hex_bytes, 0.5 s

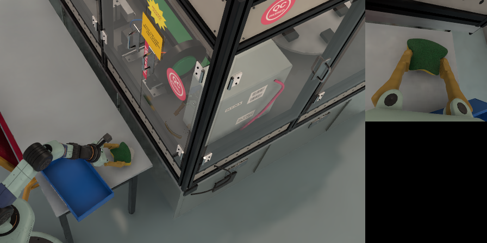R -54 1926 837, 69 68 25, 34 0 -94, 61. Camera 1963, 9 88 46, 99 -10 0

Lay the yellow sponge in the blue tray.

96174097C8047F87FD63E
